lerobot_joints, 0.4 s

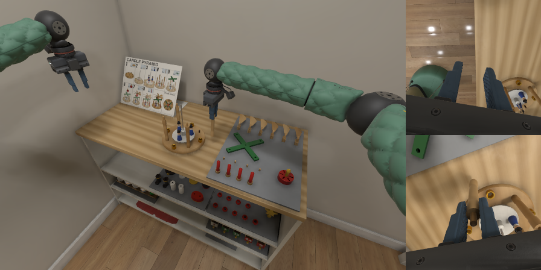R joints 86 14 -88 82 86 -91 -4, 838 110 171, -1 0 -100, -95 32 1, 17. L joints 87 76 -74 97 90 -102 -98, 715 630 321, 0 0 -100, 88 -47 0, 31. Torso joints 676. Base. Head 11 40. Camera 148 23 644, 75 15 -65, 19 -98 0
{"right_j1.pos": 85.7, "right_j2.pos": 14.3, "right_j3.pos": -87.9, "right_j4.pos": 81.6, "right_j5.pos": 85.8, "right_j6.pos": -90.5, "right_j7.pos": -4.0, "right_grip.pos": 16, "left_j1.pos": 86.9, "left_j2.pos": 76.3, "left_j3.pos": -74.2, "left_j4.pos": 96.7, "left_j5.pos": 90.5, "left_j6.pos": -102.4, "left_j7.pos": -97.6, "left_grip.pos": 29, "t1.pos": 676.2, "forward.pos": 0.0, "left.pos": 0.0, "turn_left.pos": 0.0, "pan.pos": 11.2, "tilt.pos": 39.8}

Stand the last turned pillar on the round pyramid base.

{"right_j1.pos": 86.3, "right_j2.pos": 5.2, "right_j3.pos": -88.7, "right_j4.pos": 68.2, "right_j5.pos": 86.1, "right_j6.pos": -89.1, "right_j7.pos": -27.9, "right_grip.pos": 0, "left_j1.pos": 87.0, "left_j2.pos": 76.3, "left_j3.pos": -74.2, "left_j4.pos": 96.9, "left_j5.pos": 90.5, "left_j6.pos": -102.4, "left_j7.pos": -97.4, "left_grip.pos": 29, "t1.pos": 676.5, "forward.pos": 0.1, "left.pos": 0.1, "turn_left.pos": 0.0, "pan.pos": 11.2, "tilt.pos": 39.8}
